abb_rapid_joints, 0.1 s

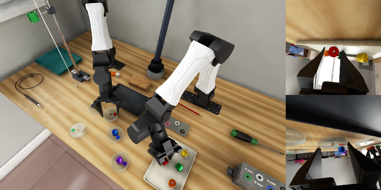R joints 41 10 126 0 91 0, 375 -29 23, 53 44 -72, -65 76 -1, 68. L joints 18 17 114 38 134 74, 422 279 19, 34 62 -70, -88 48 0, 42. Camera 618 311 634, -53 -35 -77, -54 84 -1
T_ROB_R: MoveAbsJ [40.9,10.0,126.2,0.2,90.7,0.3], vmax, fine, tool0;
T_ROB_R: g_MoveTo 68.2;
T_ROB_L: MoveAbsJ [17.5,16.6,114.4,37.7,134.3,74.2], vmax, fine, tool0;
T_ROB_L: g_MoveTo 42.0;

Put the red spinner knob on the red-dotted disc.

T_ROB_R: g_MoveTo 58.2;
T_ROB_L: MoveAbsJ [17.4,16.7,114.4,37.9,134.2,74.0], vmax, fine, tool0;
T_ROB_L: g_MoveTo 22.6;
